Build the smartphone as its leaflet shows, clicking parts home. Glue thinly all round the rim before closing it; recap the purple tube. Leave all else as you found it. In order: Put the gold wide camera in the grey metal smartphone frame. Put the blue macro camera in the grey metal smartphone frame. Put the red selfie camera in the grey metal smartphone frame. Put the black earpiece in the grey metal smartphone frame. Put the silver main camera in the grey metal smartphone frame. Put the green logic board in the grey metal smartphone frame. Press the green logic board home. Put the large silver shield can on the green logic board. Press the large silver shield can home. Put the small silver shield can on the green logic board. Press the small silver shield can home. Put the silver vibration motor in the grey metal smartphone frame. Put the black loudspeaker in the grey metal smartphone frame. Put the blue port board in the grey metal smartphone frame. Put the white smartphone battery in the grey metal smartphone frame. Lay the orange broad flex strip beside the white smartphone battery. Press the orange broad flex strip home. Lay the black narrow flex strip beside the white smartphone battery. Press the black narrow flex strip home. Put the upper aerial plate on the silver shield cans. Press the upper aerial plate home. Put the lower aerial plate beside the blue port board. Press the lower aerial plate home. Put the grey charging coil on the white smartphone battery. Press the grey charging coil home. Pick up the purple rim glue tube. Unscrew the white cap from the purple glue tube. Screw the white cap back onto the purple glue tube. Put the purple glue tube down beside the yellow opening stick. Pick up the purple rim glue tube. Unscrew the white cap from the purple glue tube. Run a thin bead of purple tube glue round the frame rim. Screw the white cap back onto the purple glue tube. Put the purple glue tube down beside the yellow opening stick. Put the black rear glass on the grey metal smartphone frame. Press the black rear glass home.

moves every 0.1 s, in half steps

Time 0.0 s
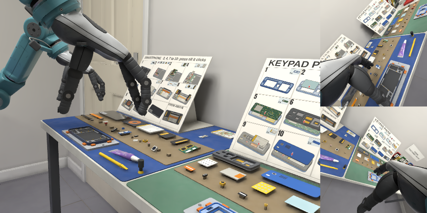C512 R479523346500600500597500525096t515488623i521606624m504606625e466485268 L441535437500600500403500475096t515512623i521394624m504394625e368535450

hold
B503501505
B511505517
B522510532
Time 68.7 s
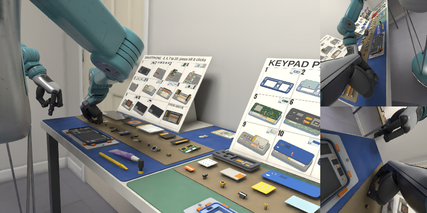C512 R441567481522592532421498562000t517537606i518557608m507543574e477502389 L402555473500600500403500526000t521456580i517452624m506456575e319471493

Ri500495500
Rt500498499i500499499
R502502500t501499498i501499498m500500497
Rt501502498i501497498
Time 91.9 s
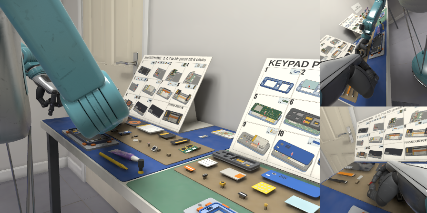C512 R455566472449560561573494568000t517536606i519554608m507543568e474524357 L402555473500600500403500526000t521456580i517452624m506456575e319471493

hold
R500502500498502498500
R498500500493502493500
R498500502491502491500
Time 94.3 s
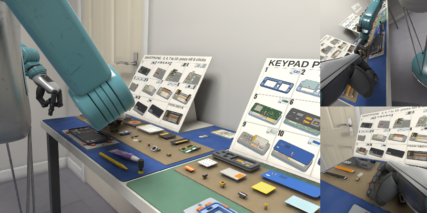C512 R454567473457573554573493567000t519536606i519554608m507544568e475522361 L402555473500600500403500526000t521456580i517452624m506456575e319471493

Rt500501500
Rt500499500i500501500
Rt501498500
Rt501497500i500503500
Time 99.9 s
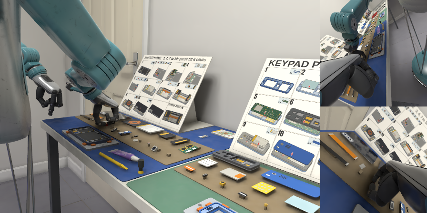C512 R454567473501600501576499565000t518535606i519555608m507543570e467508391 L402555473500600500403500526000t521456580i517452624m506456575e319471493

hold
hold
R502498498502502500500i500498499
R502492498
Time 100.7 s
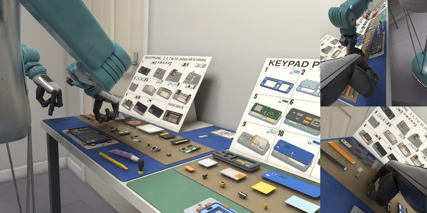C512 R453563473495600508574498567000t518535606i519555608m507543569e470508388 L402555473500600500403500526000t521456580i517452624m506456575e319471493

R498498504525490526500e538512458
R499500506527490527500
R497502508527490527500
R499502508527490527500
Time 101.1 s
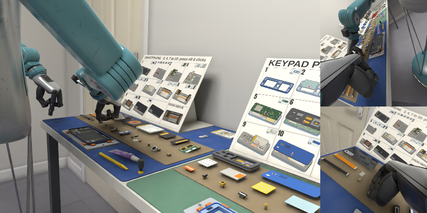C512 R452563475475593525570499572000t518535606i519555608m507543569e477511379 L402555473500600500403500526000t521456580i517452624m506456575e319471493

R497504508527490527500
R499504508529490527500
R499504508529490527500
R499504506527490527500
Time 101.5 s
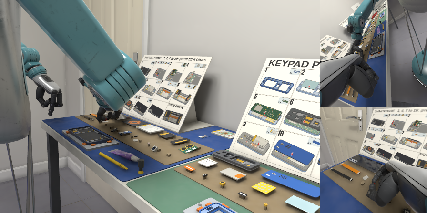C512 R451563478455580540564498577000t518535606i519555608m507543569e479515371 L402555473500600500403500526000t521456580i517452624m506456575e319471493

R497506508527490527500e506506479
R497508508525490526500
R497510508520492520500
R498514504515494512500
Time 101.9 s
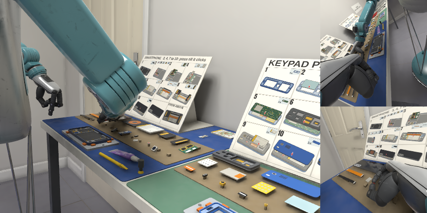C512 R450564479440565548560496580000t518535606i519555608m507543569e480516369 L402555473500600500403500526000t521456580i517452624m506456575e319471493

R498516502509498507500
R500514500
R500510500
hold
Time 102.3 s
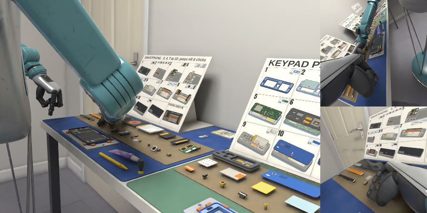C512 R450567480439562549559495580000t518535606i519555608m507543569e478517369 L402555473500600500403500526000t521456580i517452624m506456575e319471493

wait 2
Ri500499500
Rt499500500i500499500
Rt500499500i500501500
Rt500498500i500502500
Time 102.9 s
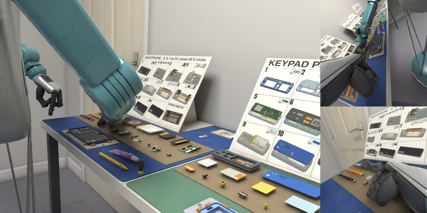C512 R450567480439562549559495580000t518535606i519555608m507543569e478517369 L402555473500600500403500526000t521456580i517452624m506456575e319471493

Rt500497500i500503500
Rt500496501i500503500
Rt500495501i500503499
Rt500496500
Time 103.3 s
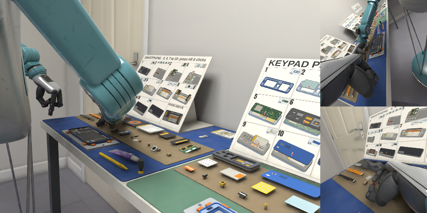C512 R450567480439562549559495580005t518531606i519559608m507543569e478517369 L402555473500600500403500526000t521456580i517452624m506456575e319471493

Ri499501500
hold
Rt499499500
hold
Rt499500500
hold
R500494500500500498500
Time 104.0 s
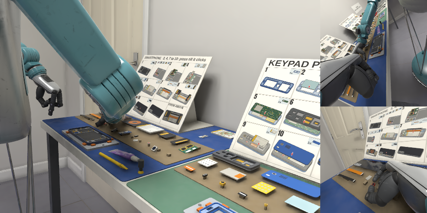C512 R450567480439562549559495580007t518529606i518560608m507543569e478517369 L402555473500600500403500526000t521456580i517452624m506456575e319471493

R500480500498500496500
R500474500493500491500t499501501
R500480500486498481500t500502501i500502500m500500502
R500488502479498474500t500503500
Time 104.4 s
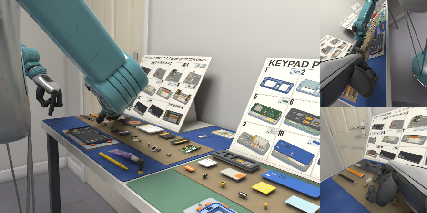C512 R450563479445571544559495581006t517531607i518561608m507543570e481515369 L402555473500600500403500526000t521456580i517452624m506456575e319471493

R498490502477498470500m500500502
R498490500477500470500m500500502
R498490500477500470500m500500503e506470538
R498490500477498470500
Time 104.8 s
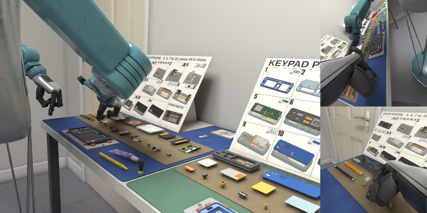C512 R450562479462587531557496582005t517532606i518562608m507543573e482510376 L402555473500600500403500526000t521456580i517452624m506456575e319471493

R500490500477498468500
R498492500477500468500
R498494500477500470500
R498494502477500470500
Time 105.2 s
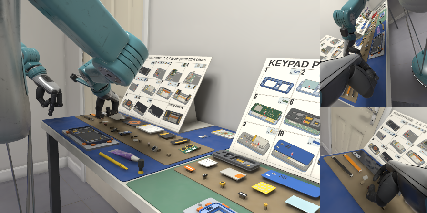C512 R451561478483597515556497583005t517532606i518562608m507543574e480504385 L402555473500600500403500526000t521456580i517452624m506456575e319471493

R498494500477498472500
R498494500479498474500
R500494500484500480500
R500496500491500487500
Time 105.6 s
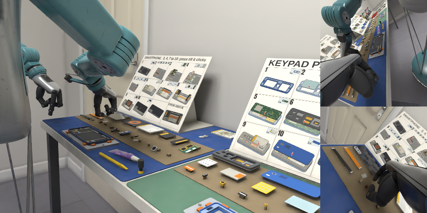C512 R451559478500600502555498583005t517532606i518562608m507543574e475500392 L402555473500600500403500526000t521456580i517452624m506456575e319471493

hold
hold
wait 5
Lt500500502i500497501
Lt499502518i498483504
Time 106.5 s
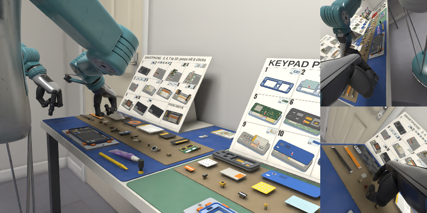C512 R452559478501600502555498583005t517532606i518562608m507543574e474500393 L402555473500600500403500526000t521456581i517450625m506456575e319471493

Lt496519538i497467504
Lt495542541i498451499
Lt495552525i500463497
Lt498536508i501475496
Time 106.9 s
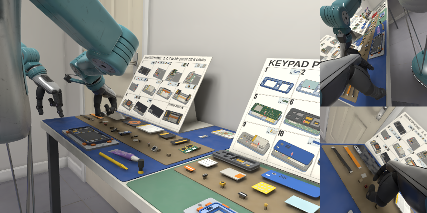C512 R452559478501600502555498583005t517532606i518562608m507543574e474500393 L402555473500600500403500526054t516499625i515404627m506456575e319471493

Lt499519499i500487497
Lt500509498
hold
hold
Rt504501501i499503501m499500501
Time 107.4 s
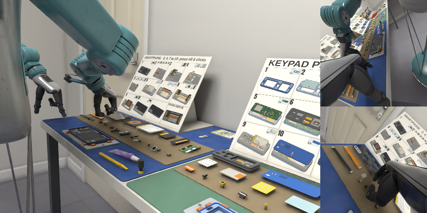C512 R452559478501600502555498583005t517532606i518562608m507543574e474500393 L402555473500600500403500526071t515512623i515396624m506456575e319471493

Rt524513502i498520509m499501514
Rt541530495i498550508m497530546
Rt543546482i505568494m497582544
Rt523553470i510558481m499602515
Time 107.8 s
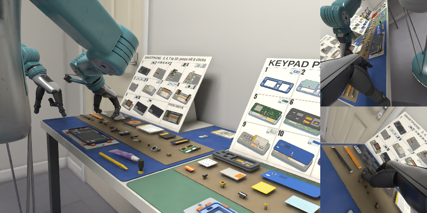C512 R452559478501600502555498583027t564566599i518622613m503593627e474500393 L402555473500600500403500526071t515512623i515396624m506456575e319471493

Rt501545470i509533481m501578486
Rt488529480i506512489
Rt491512492i501500501m500507494
Rt496497504i495477519m499479513
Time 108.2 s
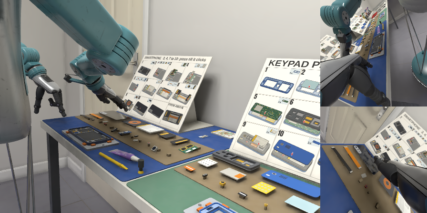C512 R452559478501600502555498583027t558602575i526641600m504647608e474500393 L402555473500600500403500526071t515512623i515396624m506456575e319471493

Rt495479512i491445529m499431515
Rt485465512i492419522m501403482
Rt472455503i496434509m503423455
Rt471461494i501454496m502464454
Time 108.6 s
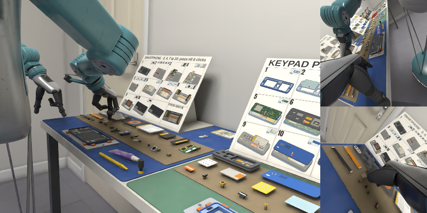C512 R452559478501600502555498583000t537564586i516560628m505546589e474500393 L402555473500600500403500526071t515512623i515396624m506456575e319471493

Rt479474494i501483497
Rt491489497
Rt496496499i500498500m500500497
Rt498498499
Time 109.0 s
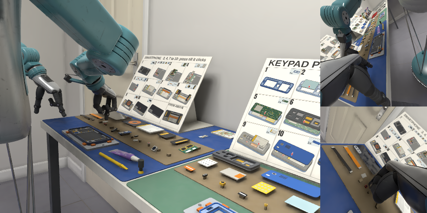C512 R452559478501600502555498583000t523545581i517549625m506544575e474500393 L402555473500600500403500526071t515512623i515396624m506456575e319471493

R499500492500496500500m500500499 L504500500500498500500t500490501i500506501
R497498472498490500500 L516500502500490500500t500485501i500512501
R496498446498480500500e539518454 L528498503500482500500t500485499i500512501
R496496422500472500500e551528428 L541498504500474500500t499488494i500507499
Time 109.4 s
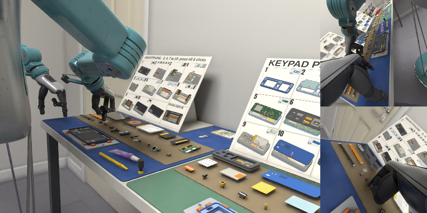C512 R451559470501600501546498589000t521544580i517547624m506544574e479501388 L406555473500600500402500517049t516497623i515409626m506456575e318477491

R494494406500466500500 L549498505500470500500t500488486i500507490
R496494400498462500500 L555500506502466500500t500489484i500509485
R493496396496462500500 L557500508502464500500t501491488i501510483
R493494394496462500500 L557498506500464498500t501489494i501510490
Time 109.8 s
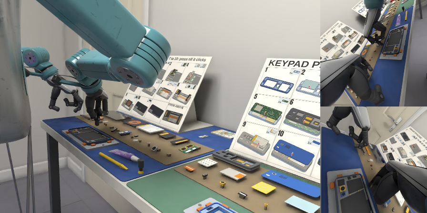C512 R450558449501600501522499598000t521544580i517547624m506544574e491504371 L418555475500600500400500493030t516483607i516422610m506456575e321497482

R493494398498462500500 L557498506500464498500t501490498i501510496
R496496404498464500500e547474427 L557498506502464500500t501488499i501510499
R495496418498470502500 L557498508502464500500t501492500i502512500
R498496440496476502500 L557498508502464500500i501508500
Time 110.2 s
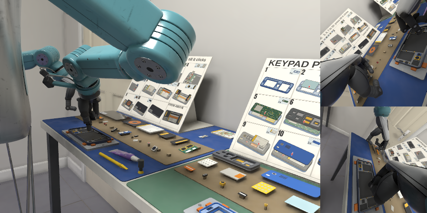C512 R449556430500600501498499600000t521544580i517547624m506544574e501499356 L430555477500600500406500467011t517471606i518435608m506456575e332514475

R498498462496484500500 L557500506502464500500
R498500484 L557498506502464498500t500497500
L557498506500464498500t500502499i501506498m500500499
L557498506500464500500t500502500i500502500
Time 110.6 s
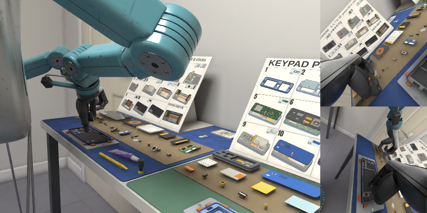C512 R449556427501600500493500600000t521544580i517547624m506544574e503498352 L441555478501600500418501443007t518470606i518440607m506457574e348525467

L547498505502472500500t500498500i500502500
L524498503502486500500t501494498i501504498m500500499
L512504501500492500500t500499500i500500501m500500501
L520508502500486500500t500499499i500502499m500500501
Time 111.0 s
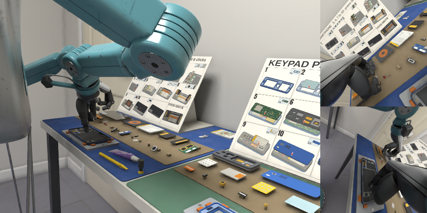C512 R449556427501600499493501600000t521544580i517547624m506544574e503498352 L447555479501600501425501434003t518467606i519441607m506457574e358528464

L526516503500482498500t499500501i499498501
L518528502
L506528499
L500516500
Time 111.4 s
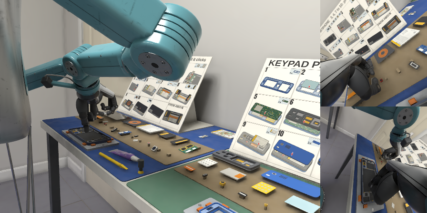C512 R449556427501600499493501600000t521544580i517547624m506544574e503498352 L450560479501600501430501429003t517466606i518440608m506457574e361530460

hold
hold
hold
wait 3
L500516500500502502500
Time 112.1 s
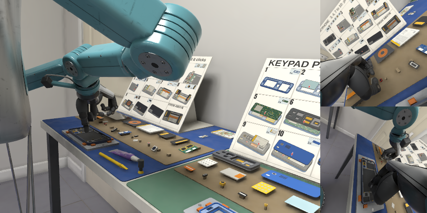C512 R449556427501600499493501600000t521544580i517547624m506544574e503498352 L450560479501600501429501429003t517466606i518440608m506457574e361530460

L498530500500504502500
L498536500502504500500
L498528500502504500500
L500518500
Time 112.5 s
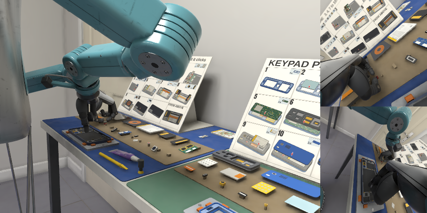C512 R449556427501600499493501600000t521544580i517547624m506544574e503498352 L450566479501600501428501431003t517466606i518440608m506457574e359530460

L500506500
hold
hold
Lt501495500i501505500
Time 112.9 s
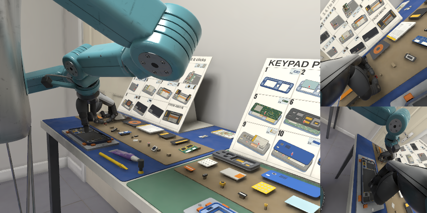C512 R449556427501600499493501600000t521544580i517547624m506544574e503498352 L450567479500600502427501431003t517466606i518440608m506457574e359530460

hold
Lt500496500
Lt500498500i500505500
Lt500502499i500501499
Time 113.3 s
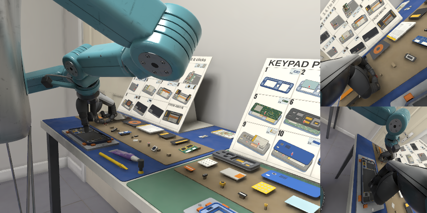C512 R449556427501600499493501600000t521544580i517547624m506544574e503498352 L450567479501600502427501431000t518463607i519445609m506457574e359530460

Lt500501498i500502498m500500497
Lt500498498i500503498
Lm500500497
Lm500500497
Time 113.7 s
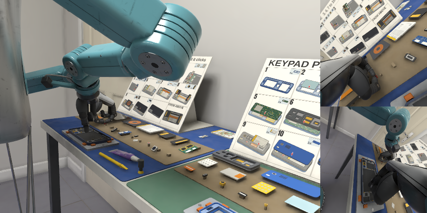C512 R449556427501600499493501600000t521544580i517547624m506544574e503498352 L450567479500600502427501431000t518464606i519445608m506456571e359530460

Lm500500497
hold
L500498500
R502500500 L500480500
R502500500502500502500 L500460500500502500500
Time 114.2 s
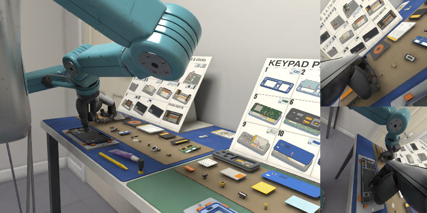C512 R449556427501600499493501600000t521544580i517547624m506544574e503498352 L450565479500600502427501431000t518464606i519445608m506456569e359530460

L497452494500508498500
L493458487500516500500
L490472483500526500500
L490486483498534500500
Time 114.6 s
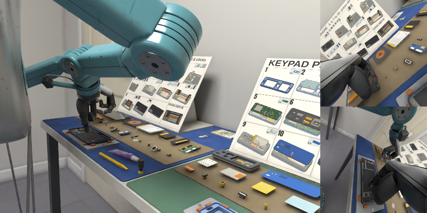C512 R449556427500600501493499600000t521544580i517547624m506544574e503498351 L449557477501600502420502440000t518464606i519445608m506456569e358528463

L490496483498538500500
L490498483500538500500e474478537
L488500481500536500500
L488500481500536500500
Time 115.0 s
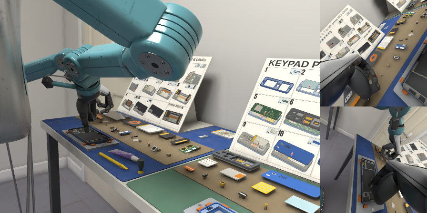C512 R449556427500600500493500600000t521544580i517547624m506544574e503498351 L447556473501600501407502463000t518464606i519445608m506456569e352524470

L488500479498538500500
L490500479498538500500
L488500479498536500500
L488500479500536500500
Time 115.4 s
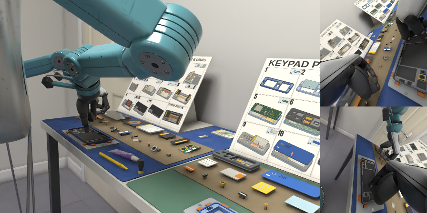C512 R449556427500600500493500600000t521544580i517547624m506544574e503498351 L444556469501600500401501489000t518464606i519445608m506456569e349520476

L488500481500536500500
L490500481500538500500
L490500479498538500500
L488500481498536500500
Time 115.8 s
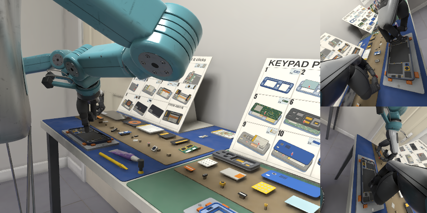C512 R449556427500600500493500600000t521544580i517547624m506544574e503498351 L442556464502600500401501517000t517464606i519445608m506456569e347515481

L488500481498536500500
L488500479500536500500
L488500479500538500500
L490500479500538500500
